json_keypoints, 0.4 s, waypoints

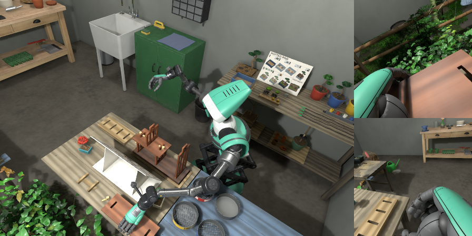R 551 -303 1118, 49 48 -73, 71 -70 2, 29, tips 15 25 124, 21 69 125, 4 69 126, -12 70 122, -28 72 109. L 745 497 875, 18 -18 -97, -72 -70 0, 96, tips 16 19 119, 21 -112 120, 4 -111 122, -13 -111 119, -33 -110 99. Base. Camera 681 1010 2112, -18 -70 -69, -98 16 9
{"right": {"points": [491.8, -361.0, 1205.3, 533.4, -286.1, 1117.8, 568.4, -320.6, 1118.7], "thumb": [15.0, 24.9, 124.3], "index": [21.2, 68.6, 125.4], "middle": [4.4, 69.5, 125.5], "ring": [-12.3, 69.6, 121.9], "little": [-27.8, 71.7, 109.1]}, "left": {"points": [723.4, 518.4, 991.0, 702.9, 456.2, 874.9, 786.2, 536.9, 874.9], "thumb": [15.8, 19.1, 119.4], "index": [20.9, -112.0, 120.1], "middle": [4.3, -111.3, 122.3], "ring": [-12.5, -111.1, 119.3], "little": [-33.2, -110.0, 98.6]}, "base": [0.0, 0.0, 0.000]}

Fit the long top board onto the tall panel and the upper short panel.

{"right": {"points": [492.0, -361.2, 1205.2, 533.5, -286.1, 1117.7, 568.7, -320.9, 1118.5], "thumb": [15.1, 24.2, 123.6], "index": [21.3, 68.5, 125.4], "middle": [4.4, 69.8, 125.5], "ring": [-12.3, 70.1, 121.9], "little": [-27.7, 71.8, 109.1]}, "left": {"points": [719.5, 515.2, 1022.1, 698.4, 453.2, 906.0, 782.4, 533.1, 906.0], "thumb": [12.7, 2.2, 123.5], "index": [20.9, -102.8, 123.4], "middle": [4.9, -103.2, 123.5], "ring": [-11.9, -105.7, 120.8], "little": [-34.0, -111.1, 97.5]}, "base": [0.0, -0.1, 0.000]}
